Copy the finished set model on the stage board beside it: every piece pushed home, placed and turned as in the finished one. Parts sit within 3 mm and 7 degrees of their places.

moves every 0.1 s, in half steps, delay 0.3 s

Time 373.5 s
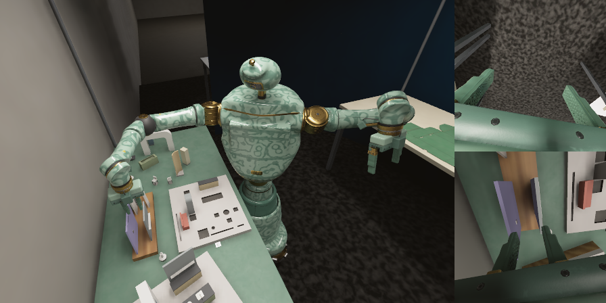C539 R397673390500600499595501531036e409622461 L634638393511597477592499539110e673621449

R482508505500502502500
R494504502
hold
hold
R500500500
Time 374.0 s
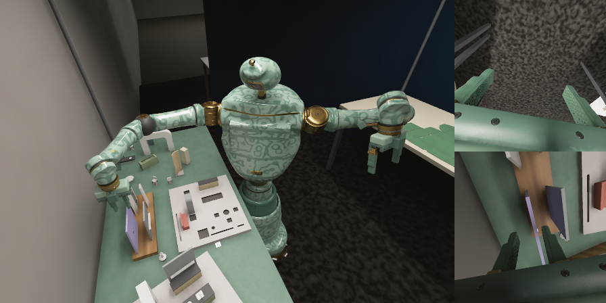C539 R390675391499600500596501528036e409623461 L634638392511597477592499539110e673621449

R500504500
R504530498
R508556496
R506566496500498498500
R502560496
R500544498
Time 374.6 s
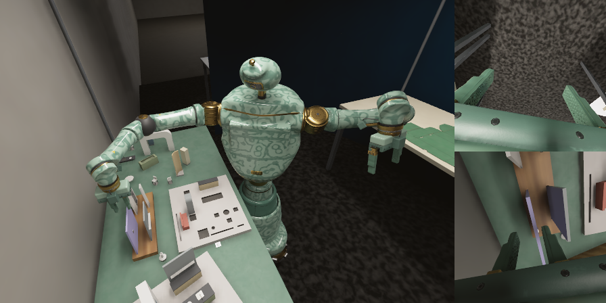C539 R391679391499600500596501528036e409626461 L634638393511597477592499539110e673621449

R500524500
R498510502
hold
hold
R500498500500500500464
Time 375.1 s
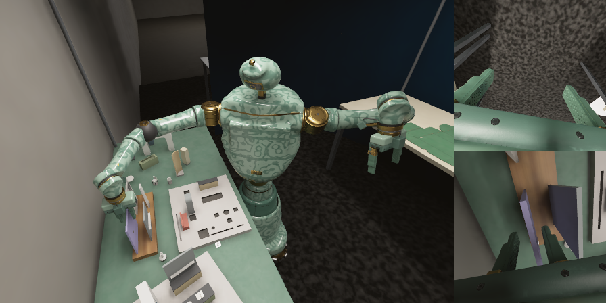C539 R391691390500600500596500529036e409630460 L634638392511597477592499539110e673621449

hold
hold
hold
hold
hold
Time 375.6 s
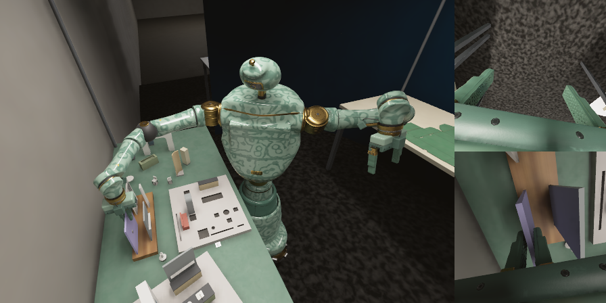C539 R391691390500600500596500529005e409630460 L634638392511597477592499539110e673621449

R500482500
R502462502
R506438502
R512416504
R520394507
R528380509
